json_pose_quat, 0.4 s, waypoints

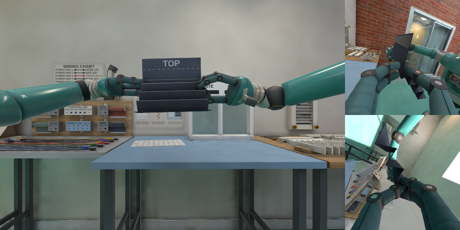R 569 -85 1065, -9 99 14, -53 -16 84, 0, tips 0 -1 142, 12 1 144, -12 2 145. L 591 94 1076, -27 -96 4, -95 28 16, 13, tips 0 17 145, 12 -13 145, -12 -14 146. Base. Head 0 0. Camera 186 0 981, 100 0 0, 0 -100 0
{"right": {"position": [0.569, -0.085, 1.065], "rotation": [0.179, -0.212, 0.622, 0.732], "gripper": 0.000, "thumb": [0.000, -0.001, 0.142], "index": [0.012, 0.001, 0.144], "middle": [-0.012, 0.002, 0.145]}, "left": {"position": [0.591, 0.094, 1.076], "rotation": [0.608, 0.462, -0.518, 0.385], "gripper": 0.013, "thumb": [0.000, 0.017, 0.145], "index": [0.012, -0.013, 0.145], "middle": [-0.012, -0.014, 0.146]}, "base": [0.000, 0.000, 0.000], "head": [-0.001, 0.001]}

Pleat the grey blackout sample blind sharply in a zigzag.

{"right": {"position": [0.569, -0.085, 1.059], "rotation": [0.288, -0.338, 0.584, 0.679], "thumb": [0.000, 0.025, 0.123], "index": [0.012, -0.020, 0.132], "middle": [-0.012, -0.020, 0.131]}, "left": {"position": [0.583, 0.094, 1.070], "rotation": [0.588, 0.609, -0.385, 0.368], "gripper": 0.019, "thumb": [0.000, 0.018, 0.145], "index": [0.012, -0.017, 0.146], "middle": [-0.012, -0.018, 0.146]}}
